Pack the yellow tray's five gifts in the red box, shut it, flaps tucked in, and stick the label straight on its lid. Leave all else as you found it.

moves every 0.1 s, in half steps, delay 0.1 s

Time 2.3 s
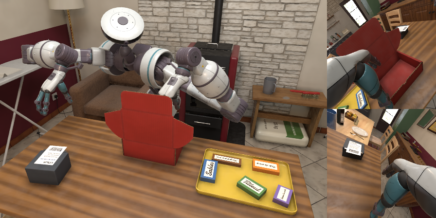C528 R373637512500600500440500420119t521486652i530630654m506630655e305602612 L507628480500600499559501581119t521514652i530370654m506370654e595655535

hold
R500496500e501506496 L500496500
R500486500e500520492 L500488500e497494497
R500474500e503524488 L500474500e495482495
R500462500e505514489 L500462500e495472496
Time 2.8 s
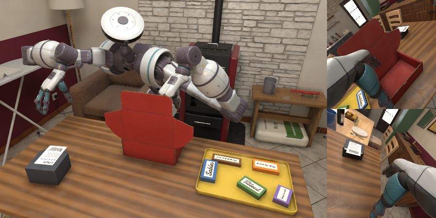C528 R373634512500600500440500420119t521486652i530630654m506630655e306605611 L507626480500600499559501581119t521514652i530370654m506370654e595653534

R499454502e507502489 L499454502500500500500e497460497
R500444500499500502500e510492488 L501444502e497452495
R502440501e511488489 L499440502e498446493
R500442500e511482491 L500442500e500448494
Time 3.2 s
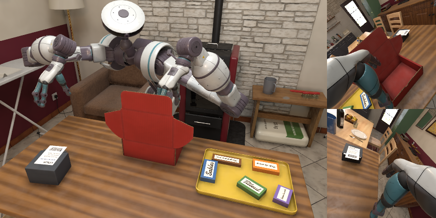C528 R373623512500600499440499420119t521486652i530630654m506630655e308604609 L507615480500600499559501581119t521514652i530370654m506370654e594644533

R500448500e510478494 L501448498e499452498
R500450500e510476494 L500450500e501454498
R500450500e510474494 L500450500e501454498
R500454500e509474498 L500454500e500456500
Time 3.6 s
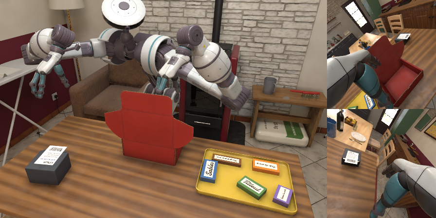C528 R373614512499600500440499420119t521486652i530630654m506630655e309601608 L507606480499600499559501581119t521514652i530370654m506370654e594636532

R500452500e509474498 L500452500e500456500
R500450500e509470498 L500452500498500499500e500454500
R500450500e509470498 L500452500e500454500
R500456500e509472498 L500456500e499458502
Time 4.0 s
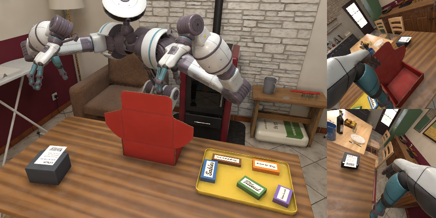C528 R373604512499600500440499420119t521486652i530630654m506630655e311595607 L507596480500600499559501581119t521514652i530370654m506370654e594627532

R501454498e511472499 L500452500499500502500e500456500
R500456500e510474501 L500456500e499458502
R500456500e512474501 L500456500e499456502
R500454500e514476502 L500454500e498452501
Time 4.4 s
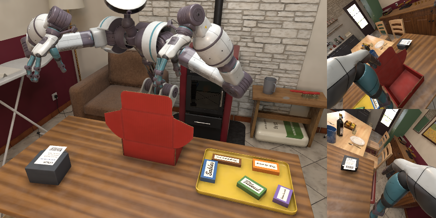C528 R373593512500600500440499420119t521486652i530630654m506630655e314588607 L507586480499600499559502581119t521514652i530370654m506370654e594616532

R500458500e516478502 L500456500e498454501
R500470500e515486504 L498466499501500498500e498462506
R501486498e516502502 L498482499e497476503
R499496498e513516497 L499494498
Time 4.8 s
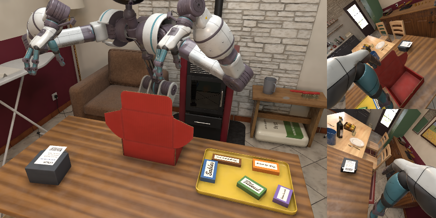C528 R373586512499600499440499420119t521486652i530630654m506630655e317585607 L507578480500600499559501581119t521514652i530370654m506370654e593608533

R499506498e508522494 L499504498502500501500
R498502499500500500500
hold
hold
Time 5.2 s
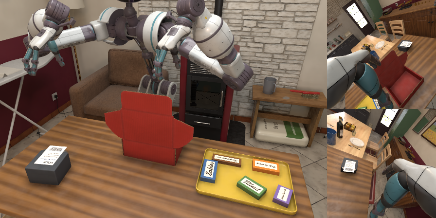C528 R372588512500600500440500420119t521486652i530630654m506630655e318588607 L507579479500600500559500581119t521514652i530370654m506370654e593608533

L501496502
hold
R501498498 B498503502
B495508505
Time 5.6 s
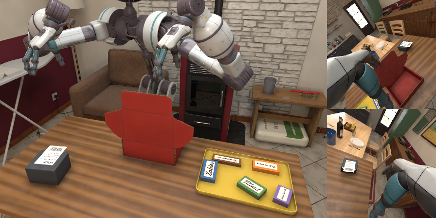C528 R373588512500600500440500420119t521486652i530630654m506630655e318588606 L507579480500600500559500581119t521514652i530370654m506370654e593608533

B491513509
B487517512
B484522515
B481526517
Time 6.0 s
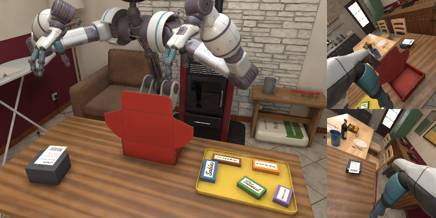C528 R385588509500600500443500418119t521486652i530630654m506630655e327588602 L520579481500600500556500583119t521514652i530370654m506370654e605608537

B479529519
B477532521
B475535524
B473537526
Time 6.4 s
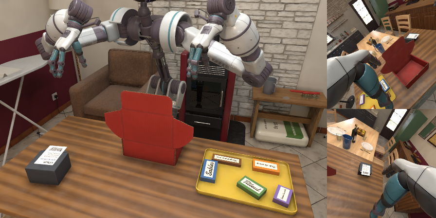C528 R408588504500600500448500415119t521486652i530630654m506630655e346588593 L545579484500600500551500586119t521514652i530370654m506370654e626608545

B472539527
B471540527
B470540527
B470540527
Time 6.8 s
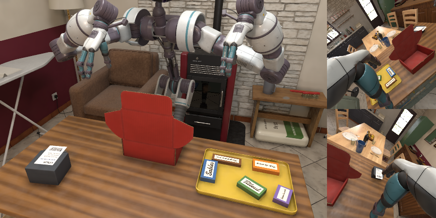C528 R440587500500600500454500411119t521486652i530630654m506630655e370588584 L577579490500600500545501589119t521514652i530370654m506370654e653608557

B471540527
B472539527
B473537525
B474535524
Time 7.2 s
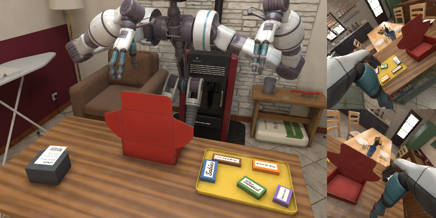C528 R470587498500600500461500408119t521486652i530630654m506630655e394588577 L608579499499600500538501593119t521514652i530370654m506370654e679608571

B476532522
B479529520
B482525517
B485521514
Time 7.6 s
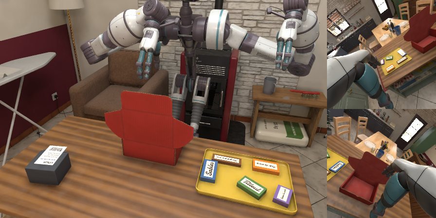C528 R491587499500600500466500406119t521486652i530630654m506630655e409588574 L629579506499600499533501594119t521514652i530370654m506370654e694608581

B488517511
B491513508
B495508506
hold
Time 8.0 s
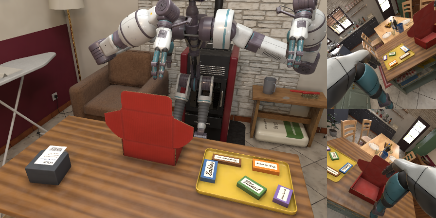C528 R504587499500600500469500405119t521486652i530630654m506630655e421588572 L641579511499600499530501595119t521514652i530370654m506370654e705608588

hold
hold
hold
hold
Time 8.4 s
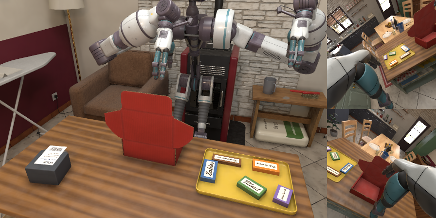C528 R503588499500600500469500405119t521486652i530630654m506630655e422588572 L641579511500600500530500595119t521514652i530370654m506370654e706608589

hold
hold
hold
hold
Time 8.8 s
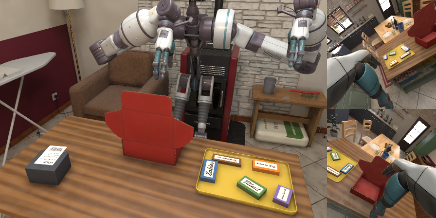C528 R504587499500600500469500405119t521486652i530630654m506630655e422588571 L642579511500600499530501595119t521514652i530370654m506370654e706608589

E497500
E480500
E451499
E415498
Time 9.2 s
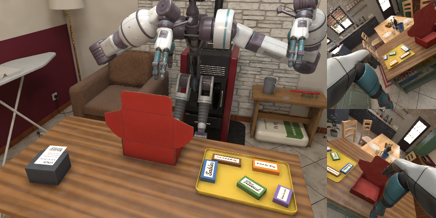C528 R504587499500600500469500405119t521486652i530630654m506630655e422588572 L642579511500600500530501595119t521514652i530370654m506370654e706608589

E383497
E364497
E360497
E374497
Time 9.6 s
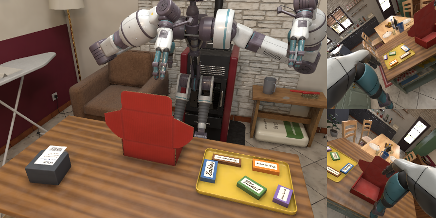C528 R504587499500600500469500405119t521486652i530630654m506630655e422588572 L642579511500600500530501595119t521514652i530370654m506370654e706608589

E402498
E440499
hold
hold
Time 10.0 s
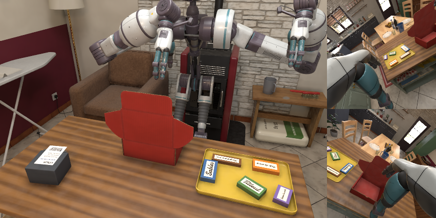C528 R504587499500600500469500405119t521486652i530630654m506630655e422588572 L642579511500600500530501595119t521514652i530370654m506370654e706608589

hold
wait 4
Li498500500m500510500
Li496500500m500537493
Li493500499m501564468
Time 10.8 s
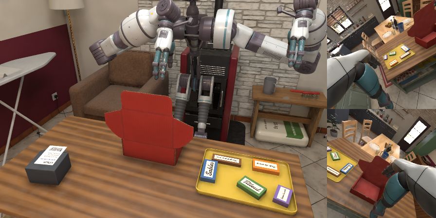C528 R504587499500600500469500405119t521486652i530630654m506630655e422588572 L642579511500600500530501595119t521514652i529370654m506377654e706608589

Li494500499m502559450
Lm503534450
hold
hold
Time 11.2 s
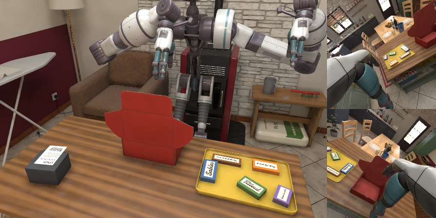C528 R504587499500600500469500405119t521486652i530630654m506630655e422588572 L642579511500600499530501595087t521514652i522371653m508443605e706608589

Lm500501496
Lm500500498
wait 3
Rm500499500
Ri497500500m500482500
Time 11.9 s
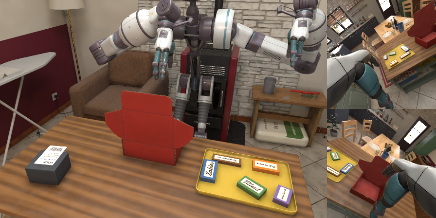C528 R504587499500600500469500405119t521486652i530630654m506630655e422588572 L642579511500600500530501595086t521514652i522371653m508446593e706608589

Ri494500500m500450485
Ri493500499m502434457
Ri495500499m503448443
Rm503477457
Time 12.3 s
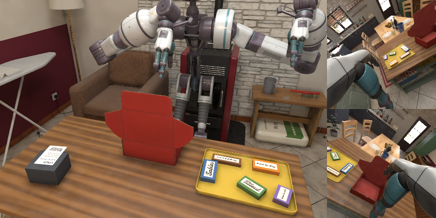C528 R504587499500600500469500405091t521486652i523629653m507567624e422588572 L642579511500600500530501595086t521514652i522371653m508446593e706608589

hold
Rm500499494
hold
hold
hold
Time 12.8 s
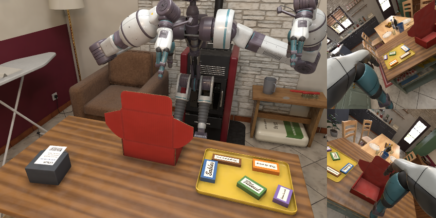C528 R504587499500600500469500405085t521486652i522629653m508554593e422588572 L642579511500600500530501595086t521514652i522371653m508446593e706608589

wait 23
R484502501499500496500t500502501i499491502e476490518 L488512483496502501500t500498501i499509502
R463506501498502492500t500505501i499487502e450478541 L475526462492506502500t500495501i499513502
R435510502494502489500t500508501i500486501e425470568 L460542439486510502500t500492501i500514501
R422512504493502485500t500511501i500489500e419486583 L451550425482510504500t500489501i500511500
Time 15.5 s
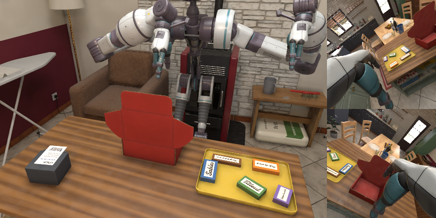C528 R498588499503600498468499405075t522490653i521616655m508554593e414584578 L638583504498600495534505594075t521510653i521384655m508446593e706609589

R413514505493502483500t500512501i500490500e426512585 L447558418480512504500t500488501i500510500
R413514505492504482500i500490500e436530583 L446560417478512505500i500506500
R416516502492504482500t500505498i500489500e445534583 L448560416477512505500t500495498i500506500
R417514503493504483500t500506499i500489500 L447560414478512505500t500494499
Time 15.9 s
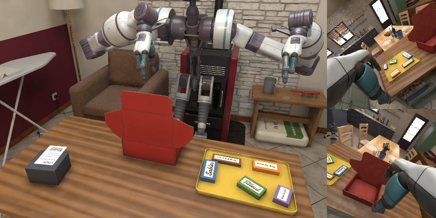C528 R484591500513599493466498406057t522502654i521604654m508554593e404586591 L628593490496599484540516590058t522498654i521393654m508446593e705611588

R417514503493502483500t499508499i500489500 L446558417478512505500t500492500
R415514504493502483500t500510500i501489500e464542577 L446560417478512505500t500495500
R415516502493502483500t500511500i501490500e466538578 L445560415482512504500t500499500i500501500
R417516503493504483500t500511500i500496500 L445560415488514502500t500495500i501506500m500500499
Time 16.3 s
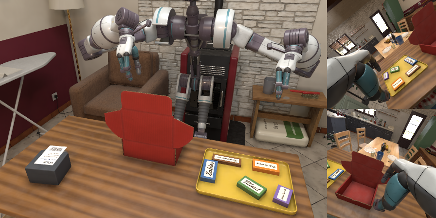C528 R467593500524596488465498406040t521512653i522591654m508554593e395593607 L618604472492596472547528584049t522490653i521396654m508446593e703613585

R425512501493504485500t500511500i500497500 L452552421497514499500t500499500i500500501m501500500e472498444
R434512502494502487500t500511500 L457548430504512499500t500498500i500499500m500500501e452526436
R437512501494502487500t500501500i500499500 L458542429508510498500m500500501e429554424
R432514503493502485500t500506499i501491498m500500498 L450552424511512494500e411562413
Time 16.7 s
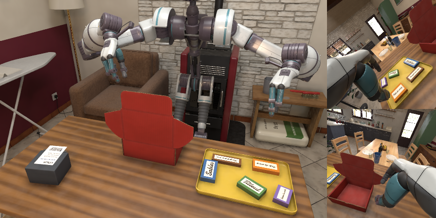C528 R453596500533593484463497407024t521526653i522587655m508554593e389597621 L609614457490596473554528580047t522488653i522397655m509446593e697614574

R422518500493504483500t500500501i500499500m500500501 L445556415512514492500
R415520496492504482500t500504501m500500501 L442556409512516492500
R417528491491504478500t500501500i499502501m500500501 L442558411514516491500e399526413
R424534480487506473500t501512498i501490498m500500497 L445558413514516491500e389524416
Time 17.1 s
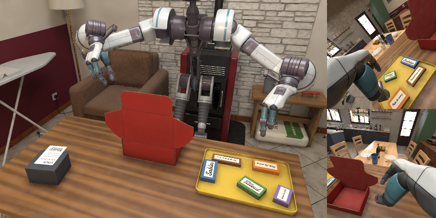C528 R436600499545587478460497408021t521528654i523585655m509554593e385600636 L597627439493599485564516575047t522488653i522397654m509446593e673625552

R434542471486506469500t500502500i500501500m500501500 L444560411512514492500
R442550462485506467500m500500501 L446560410512514492500
R452556455483506466500i499506501 L447560412512514492500
R463558449482508464500 L452560421512514492500
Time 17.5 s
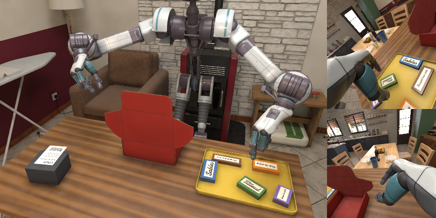C528 R425608492562572468457498410018t521531653i523585654m509554593e386607641 L587639421497600496572505569047t522488653i522397654m509446593e651625536

R470560447482508464500 L460564435508510493500
R474558445484508463500e525558486 L476568459
R477556449485508467500 L490568482499502498500
R484546457487506473500 L501558496
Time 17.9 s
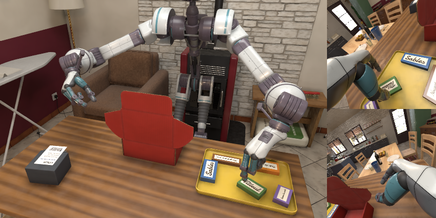C528 R420619481575552459452500412019t521530654i523586655m509554593e391619639 L580652412500600501576500565047t522488653i522397654m509446593e639624529

R490536470489506480500 L504540499
R495518483494504487500 L503522501
hold
hold
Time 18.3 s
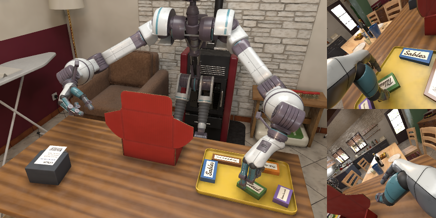C528 R418623476579542455450500413019t521530654i523586655m509554593e394625637 L581658412500600500576500565047t522488653i522397654m509446593e638626531

L500500500
hold
hold
hold
